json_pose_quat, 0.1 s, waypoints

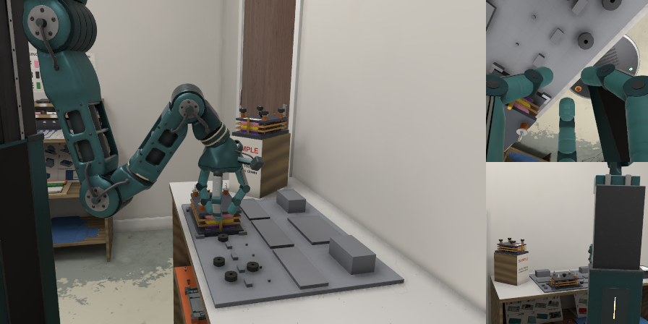R 394 51 123, 0 1 -100, -83 -56 -1, 34, tips 0 -26 152, 22 13 152, -22 13 152. Base. Camera 567 -718 425, -16 96 -24, 98 17 3
{"arm": {"position": [0.394, 0.051, 0.123], "rotation": [0.006, -0.885, 0.466, 0.001], "gripper": 0.034, "thumb": [0.000, -0.026, 0.152], "index": [0.022, 0.013, 0.152], "middle": [-0.022, 0.013, 0.152]}, "base": [0.000, 0.000, 0.000]}

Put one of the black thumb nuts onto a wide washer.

{"arm": {"position": [0.399, 0.024, 0.114], "rotation": [0.002, -0.871, 0.491, 0.002], "gripper": 0.035, "thumb": [0.000, -0.026, 0.153], "index": [0.023, 0.013, 0.152], "middle": [-0.022, 0.012, 0.153]}}
